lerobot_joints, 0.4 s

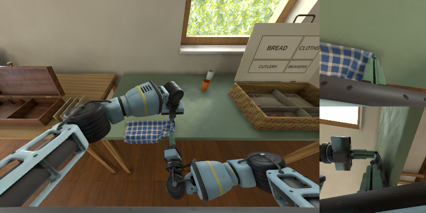R joints 73 23 -106 111 -47 -100 -9, 468 -61 48, 100 -1 -1, -1 -36 -93, 2. L joints 101 -3 -84 61 70 -82 -117, 572 -68 54, 13 -7 -99, -1 -100 7, 2. Torso joints 420. Base. Head 0 45. Camera 189 0 530, 71 0 -70, 0 -100 0
{"right_j1.pos": 73.0, "right_j2.pos": 22.8, "right_j3.pos": -106.0, "right_j4.pos": 111.2, "right_j5.pos": -46.9, "right_j6.pos": -99.8, "right_j7.pos": -9.3, "right_grip.pos": 2, "left_j1.pos": 101.3, "left_j2.pos": -2.5, "left_j3.pos": -84.4, "left_j4.pos": 61.2, "left_j5.pos": 70.2, "left_j6.pos": -81.8, "left_j7.pos": -116.6, "left_grip.pos": 2, "t1.pos": 419.7, "forward.pos": 0.0, "left.pos": 0.0, "turn_left.pos": 0.0, "pan.pos": 0.1, "tilt.pos": 44.6}

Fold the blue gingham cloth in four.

{"right_j1.pos": 73.2, "right_j2.pos": 20.5, "right_j3.pos": -103.8, "right_j4.pos": 112.2, "right_j5.pos": -46.0, "right_j6.pos": -100.8, "right_j7.pos": -27.6, "right_grip.pos": 3, "left_j1.pos": 101.9, "left_j2.pos": 3.1, "left_j3.pos": -82.0, "left_j4.pos": 67.7, "left_j5.pos": 72.3, "left_j6.pos": -82.5, "left_j7.pos": -116.7, "left_grip.pos": 0, "t1.pos": 419.6, "forward.pos": 0.0, "left.pos": 0.0, "turn_left.pos": 0.0, "pan.pos": 0.2, "tilt.pos": 44.6}
